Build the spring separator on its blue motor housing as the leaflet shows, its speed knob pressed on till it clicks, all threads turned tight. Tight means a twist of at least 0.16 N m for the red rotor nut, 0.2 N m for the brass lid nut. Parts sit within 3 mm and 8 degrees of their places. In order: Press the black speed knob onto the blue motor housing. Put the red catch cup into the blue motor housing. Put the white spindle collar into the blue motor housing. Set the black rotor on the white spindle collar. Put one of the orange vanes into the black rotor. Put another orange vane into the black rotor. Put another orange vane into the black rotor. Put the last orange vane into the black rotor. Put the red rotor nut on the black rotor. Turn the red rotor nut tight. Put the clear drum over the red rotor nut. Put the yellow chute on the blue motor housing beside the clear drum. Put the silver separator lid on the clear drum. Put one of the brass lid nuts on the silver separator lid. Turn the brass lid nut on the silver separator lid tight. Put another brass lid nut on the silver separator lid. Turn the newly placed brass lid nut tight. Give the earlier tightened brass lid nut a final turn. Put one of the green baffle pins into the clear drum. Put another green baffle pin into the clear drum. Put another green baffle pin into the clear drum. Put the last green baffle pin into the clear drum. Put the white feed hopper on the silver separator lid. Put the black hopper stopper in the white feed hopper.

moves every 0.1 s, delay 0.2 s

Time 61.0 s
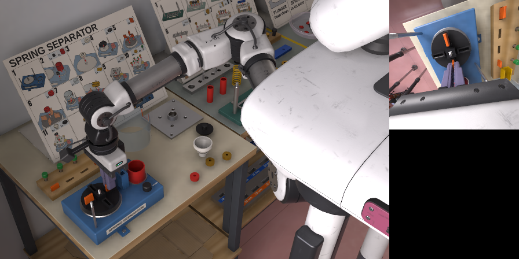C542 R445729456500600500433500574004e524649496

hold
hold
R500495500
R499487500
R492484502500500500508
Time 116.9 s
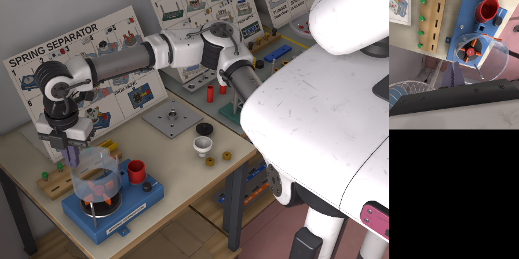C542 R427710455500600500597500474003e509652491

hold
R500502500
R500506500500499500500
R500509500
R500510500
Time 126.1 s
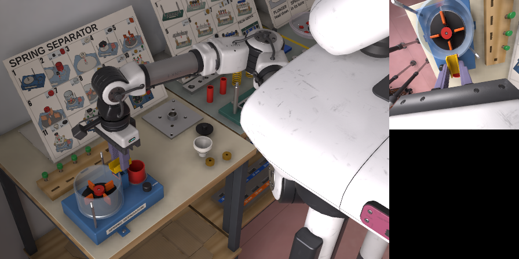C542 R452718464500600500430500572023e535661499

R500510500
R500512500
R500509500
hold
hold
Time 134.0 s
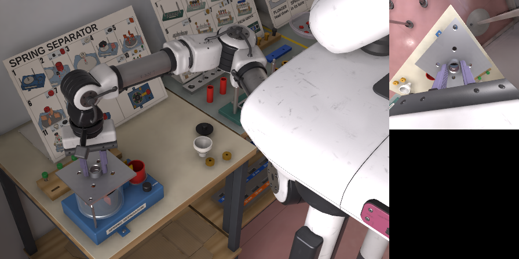C542 R440712452500600500403500476030e519656495

R500512500
R500507500
hold
hold
R500502500
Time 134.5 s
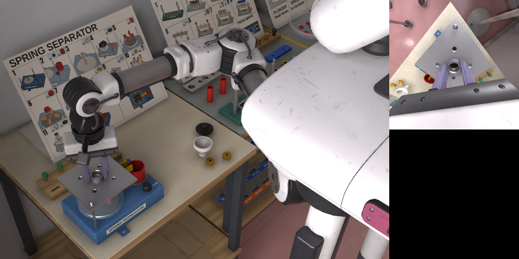C542 R440716452499600500403499476030e519659496

R500500500
hold
hold
R500500499
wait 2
R500500499
R501501500
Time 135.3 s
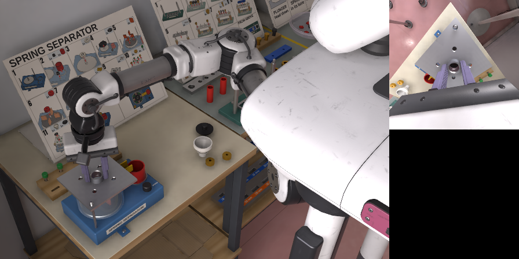C542 R440716451500600500403500476030e519659496

R501502500
R500502501
hold
hold
R500501500500500500510
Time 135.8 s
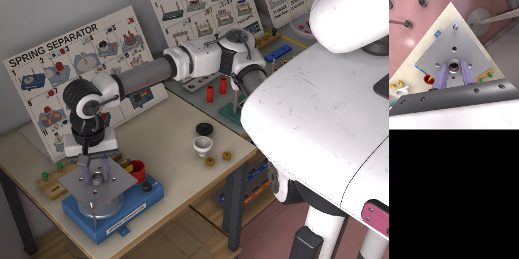C542 R440717451500600500403500476030e519659496

hold
hold
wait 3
R500496500
R501487501
R507483505500499500500
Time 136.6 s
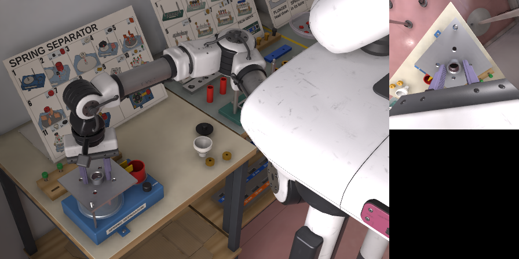C542 R440717451500600500403500476040e519659496

R518486511500498500500
R529491518500497500500
R538496525500496500500
R543501528500496500500
R545504529500496500500e556510504
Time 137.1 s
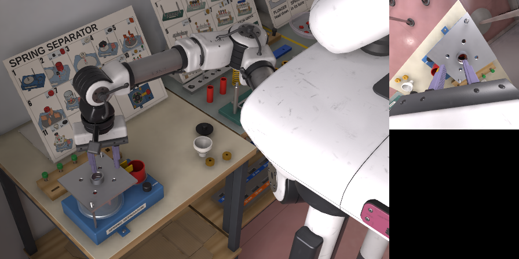C542 R449711457500600500404500472040e533656498

R545507529500496499500
R545510528500495499500
R544511528500495500500
R544513528500496500500
R543516528500496499500
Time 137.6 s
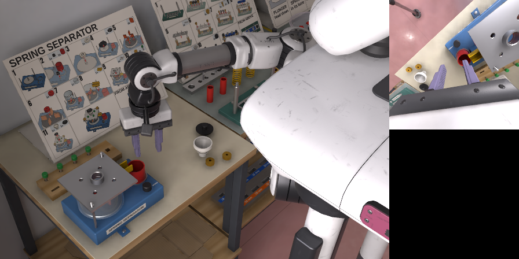C542 R473714472499600500407499464040e563662497

R543518527500496499500
R541522526500496499500
R540526525501496500500
R535530523501496500500
R528533518500496500500
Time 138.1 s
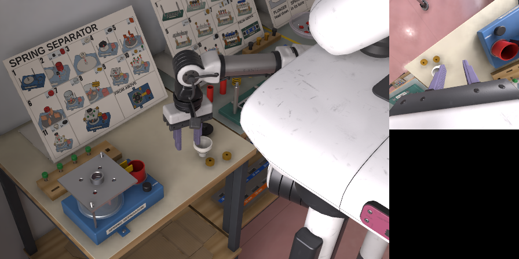C542 R496724486500600500410499457040e589668487

R519531512500496499500
R510524506
R504515503e501509498
hold
R500501500
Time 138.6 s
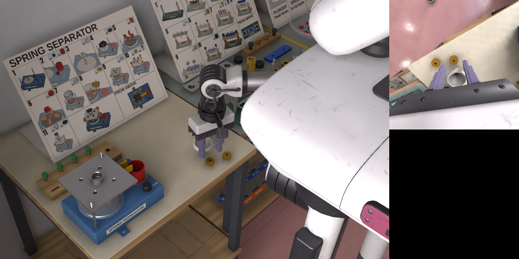C542 R507739493500600500412500452040e597675482

hold
hold
R499508499500499500500
R498516498
R499518499
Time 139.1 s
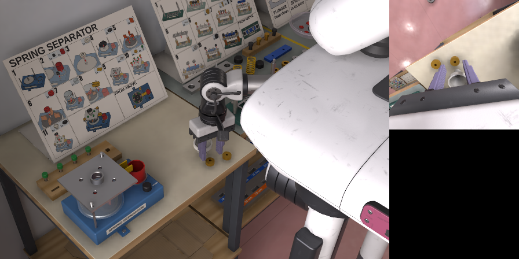C542 R507741493500600500413500451040e597676482

R500515500500500500495
R500509500
hold
R500500500500500500495
hold
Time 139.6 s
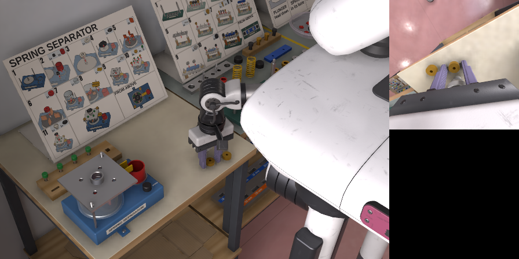C542 R507747493500600500413500451035e596679482

R500500500500500500495
hold
R500500500500500500495
hold
hold
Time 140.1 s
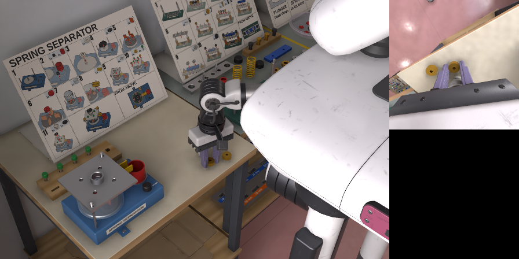C542 R507747493500600500413500451024e596679482

R500499500
R500492500500500500495
R500485500
R500480500
R499477499500498500500e500491501
R494473498500494500500e495491504
R487471495500489500500e490488508
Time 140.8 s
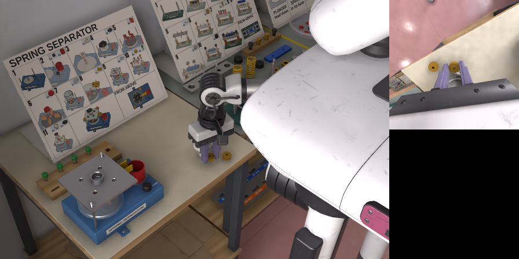C542 R507741493500600500413500451024e597675482

R476469491500484500500
R465469488500481500500
R457472486500480500500
R454476484500480500500
R452480483500480500500
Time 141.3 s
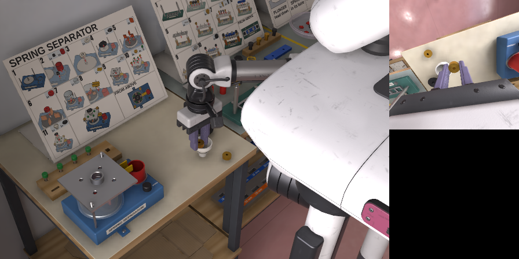C542 R495725489500600500429500430024e583667491

R451482483500480500500
R450484483500480501500
R451486483500479501500
R451488483500479500500
R450490483500480500500
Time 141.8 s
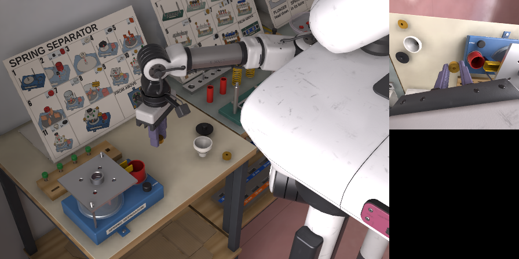C542 R469715480500600500460500409024e554661499

R452493483500481501500
R456496485500483501500
R468500489500487501500
R480503493500492501500e478506496
R491503497500496501500
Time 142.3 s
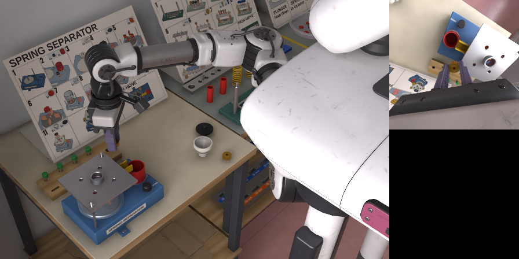C542 R444711472500600500494500400024e529659498

R497501499
hold
hold
R500503500
R500506500500500499500
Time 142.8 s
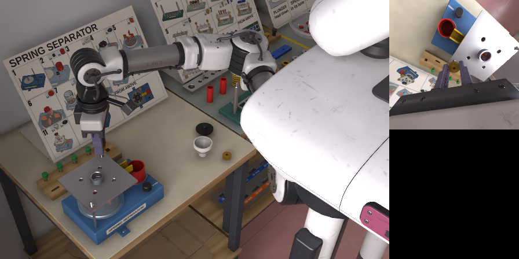C542 R440711471499600500499500400024e526661498

R500507500
R500507500
R500507500
R500508500
hold
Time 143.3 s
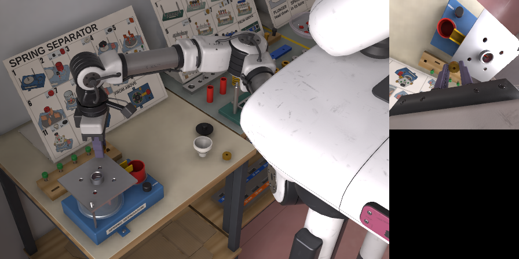C542 R440715471500600500499500400024e526662498

R500502500
hold
hold
R500501500500522500490
R500501500500544500500
R500501500500553500500
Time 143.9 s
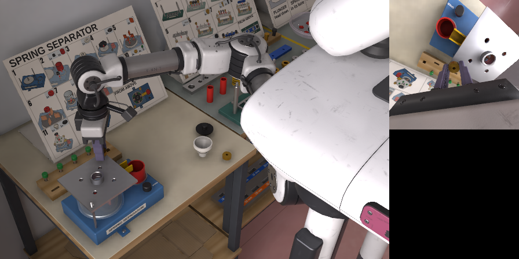C542 R440716471500600500499500400024e526663498

R500501500500553500500
R500501500500553500500
R500501500500554500500
R500501500500554500500e500498500
R500501500500553500500
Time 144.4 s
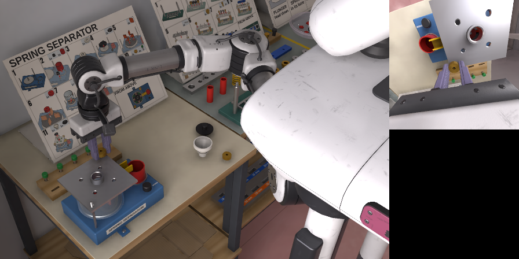C542 R440716471500600500415500447024e526660498

R500501500500553500500
R500501500499554500500
R500501500499554500500
R500500500500553499500
R499500500500553499500
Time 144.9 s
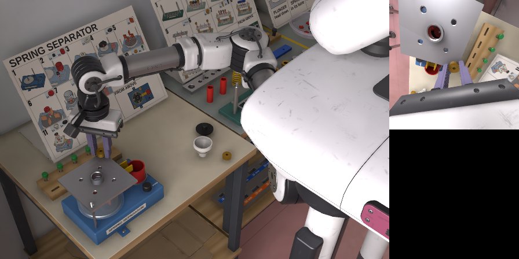C542 R440716471500600500410500543024e527658497

R499500500500554500500
R499500500500554500500e501498500
R499500500499553500500
R499500500500553500500
R499500500500554500500
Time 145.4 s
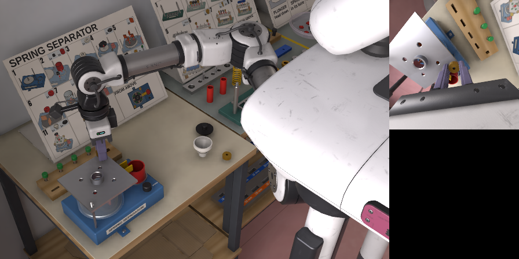C542 R440716471500600500486500599024e526655497

R499500500500554500500
R499500500500553500500
R499500500500553500500
R499500500500554500500
R499500500500554500500
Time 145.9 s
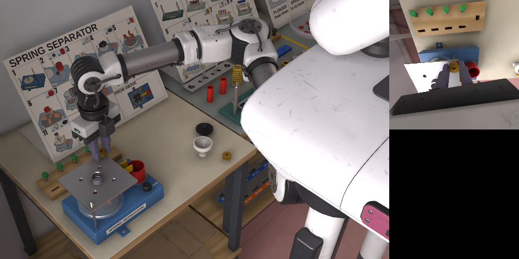C542 R440716471500600500569500573024e526652496

R499500500500553500500
R499500500500553500500e501494499
R499500500500553500500
R499500500500554500500
R499500500500550500510
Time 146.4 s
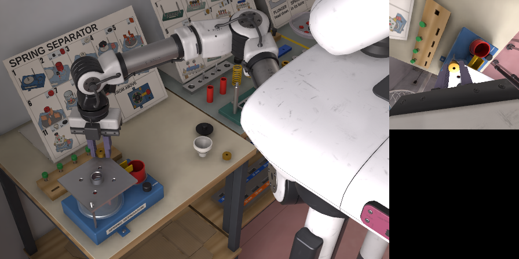C542 R440716471500600500596500473024e526646495

R499500500500532500506
R499500500500509500500
R500500500500481500500
R500500500500458500500
R500500500500447500500
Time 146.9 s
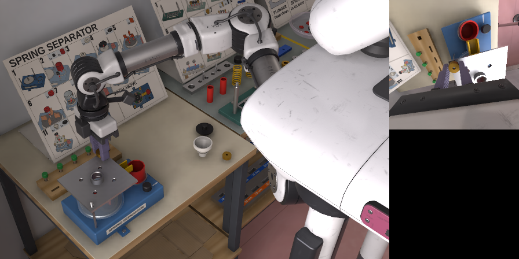C542 R440716471500600500569500427033e526644494

R500500500500445500500
R500500500500445500500
R501500500500446500500
R500500501500446501500
R500500500500445501500e502513503
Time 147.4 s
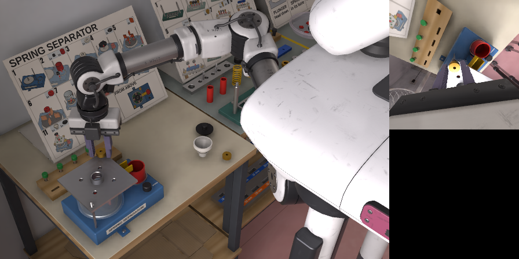C542 R440716471501600500599499516030e526649496

R500500500500445500500
R500501500500446500500
R500500500500446500500
R501500500501445500500
R500500500500445500500
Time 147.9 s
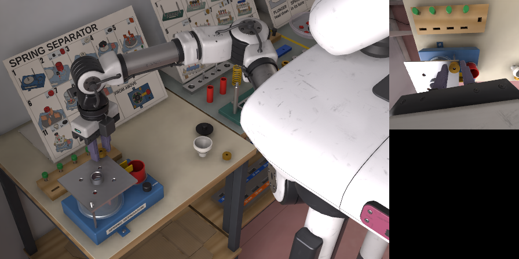C542 R440717471500600500539500592030e526654497

R500500500500446500500
R500500500500446500500
R500500500500446501500
R500500500500445501500
R500500500500445500500
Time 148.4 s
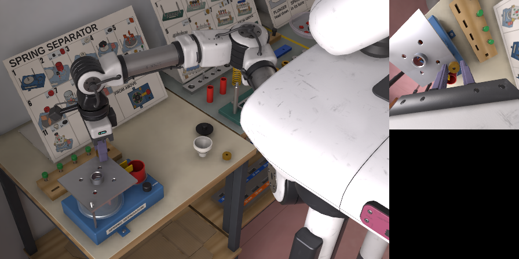C542 R440716471500600500443500582030e526657497

R500500500500446500500
R500500500500446500500
R500500500500445500500
R500500500500445500500
R500501500500446500500e498507500
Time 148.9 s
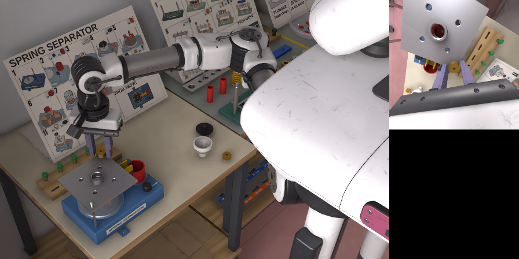C542 R440716471500600500400500505030e527659497

R500500500500446500500
R500500500500445500500
R500500500500445500500
R500500500500446501500
R500500500500449501488
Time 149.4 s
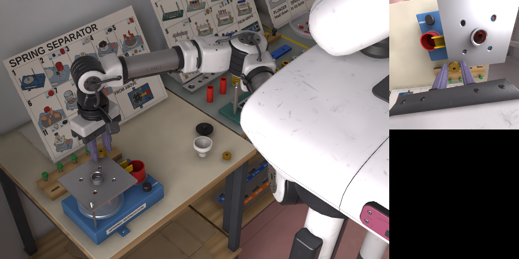C542 R440716471500600500452500412030e526662498

R500500500501467500500
R500500500501487500500
R500500500500497500500
hold
hold
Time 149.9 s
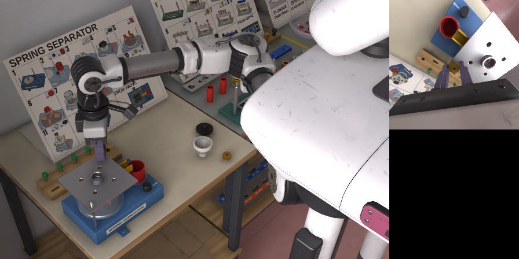C542 R440716471500600500510500401024e526663498

R500500500500500500491
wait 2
R500500500500523500500
R500500500500545500500
R500500500500554500500e500499500
R500500500500554500500
R500500500500554500500
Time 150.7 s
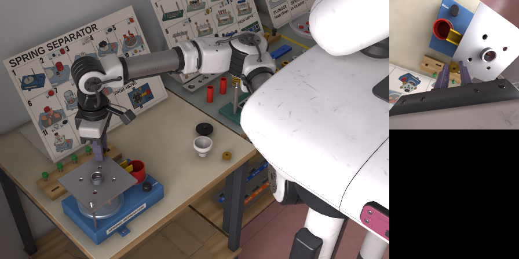C542 R440716471500600500469500405024e526662498

R500500500500555500500
R500500500499555500500
R500500500499555500500
R500500500500554500500
R500500500500554500500
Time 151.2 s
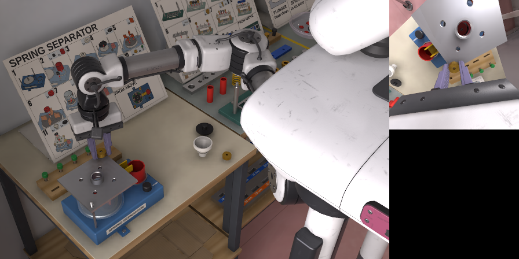C542 R440717471500600500403500476024e526660498

R500500500500555500500e500498500
R500500500500555500500
R500500500500554500500
R500500500500554500500
R500500500500555500500
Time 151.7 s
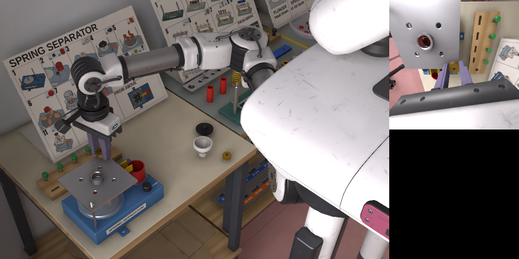C542 R440717471500600500428500570024e526657497

R500500500500555500500
R500499500499555500500
R500499500499554500500
R500499500500554500500
R499499500500555500500e499496499
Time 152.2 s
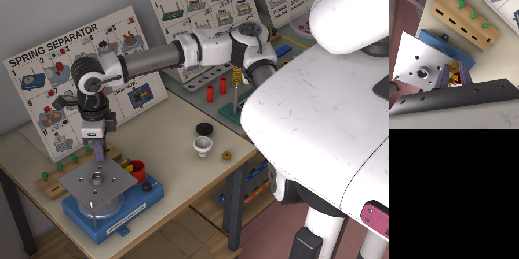C542 R440717471500600500512500599024e526654497

R499499500500555500500
R499499500500554500500
R499499500500554500500
R499499500500555500500
R499499500500555500500
